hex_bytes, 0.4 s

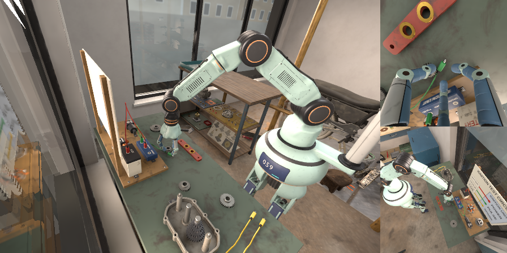R -42 566 656, 1 100 0, -49 1 -87, 36, tips 0 -26 147, 23 13 147, -22 13 146. Base. Camera 613, 5 55 84, 100 -9 0

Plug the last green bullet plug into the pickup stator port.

7FA804951800800800C148008248017E07ED8008137F7800800800800
